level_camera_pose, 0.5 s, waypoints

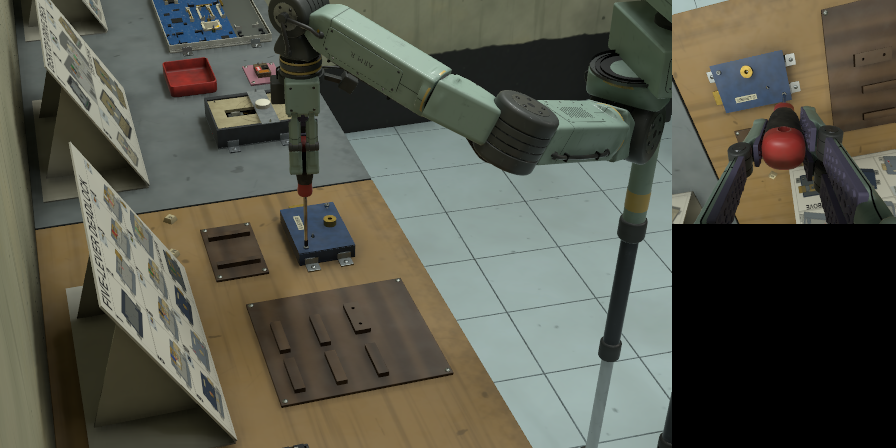R -57 869 1529, 0 100 0, 6 0 -100, 31. Base. Camera 1063, 0 55 84, 100 1 0
R486717632500600500506500400031 B500500500

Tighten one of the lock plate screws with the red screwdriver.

R486718632500600500472500404022
